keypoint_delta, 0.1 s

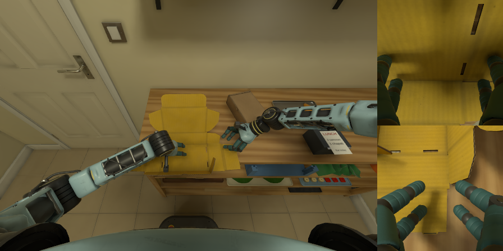R 180 601 334, -61 79 -1, -1 0 100, 36, tips 19 -26 131, 19 27 131, -19 26 131, -19 -26 131. L -86 621 305, 0 93 35, -100 0 0, 112, tips 18 67 131, 19 -68 130, -19 -61 133, -19 62 133. Base. Head 0 54. Camera 1502, 0 81 58, 100 0 0

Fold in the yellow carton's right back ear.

R496499561504502496504502505t500500500i500500500m500499500r500500500 L497508500510500502494499501t500496501i500506502m500502501r500498500 B500500500
